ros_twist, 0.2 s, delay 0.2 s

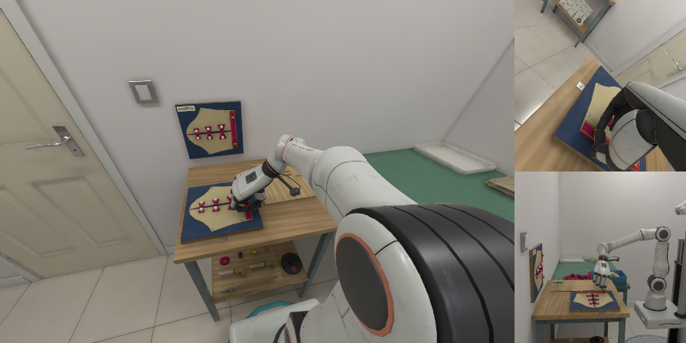R 468 65 37, 17 -1 -99, 3 100 0, 0, tips 24 57 155, 26 76 157, 9 61 105, -14 57 94, -31 55 84. Base. Head -14 37. Camera 25 136 553, 78 -19 -60, -24 -97 0

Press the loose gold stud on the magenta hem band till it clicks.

twist: {linear: {x: 0.001, y: 0.000, z: -0.027}, angular: {x: 0.00, y: 0.00, z: 0.00}}
gripper: {position: 0.000}
thumb: {thumb_x: -0.004, thumb_y: 0.004, thumb_z: -0.001}
index: {index_x: -0.001, index_y: -0.003, index_z: -0.004}
middle: {middle_x: 0.000, middle_y: 0.003, middle_z: -0.012}
ring: {ring_x: 0.000, ring_y: 0.003, ring_z: -0.013}
little: {little_x: -0.006, little_y: -0.001, little_z: -0.011}
cmd_vel: {linear: {x: 0.000, y: 0.000}, angular: {z: 0.00}}
head: {pan: 0.00, tilt: 0.00}
